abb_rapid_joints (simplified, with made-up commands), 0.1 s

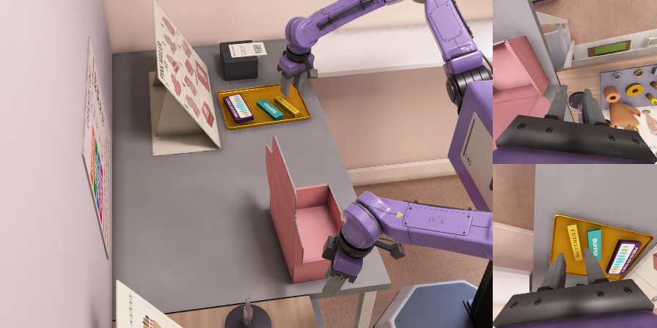R joints 163 43 -7 97 -35 -68 85, 484 -504 90, 8 -15 -98, 88 47 0, 36. L joints 148 42 33 104 -37 -72 37, 537 242 144, 22 -7 -97, 34 94 1, 30. Torso joints 624. Camera 805 991 1186, -9 -73 -68, -99 13 0
T_ROB_R: MoveAbsJ [162.6,43.2,-7.4,96.8,-34.9,-68.3,85.0], v10, fine, tool0;
T_ROB_R: g_MoveTo 35.9;
T_ROB_L: MoveAbsJ [148.3,41.7,33.5,103.6,-37.1,-72.3,37.3], v10, fine, tool0;
T_ROB_L: g_MoveTo 29.8;
Set_torso [624.5];

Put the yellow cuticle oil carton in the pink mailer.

T_ROB_R: MoveAbsJ [160.9,43.7,-7.4,96.6,-36.0,-66.6,84.6], v80, fine, tool0;
T_ROB_L: MoveAbsJ [148.2,41.6,33.5,103.5,-37.1,-72.2,37.3], v10, fine, tool0;
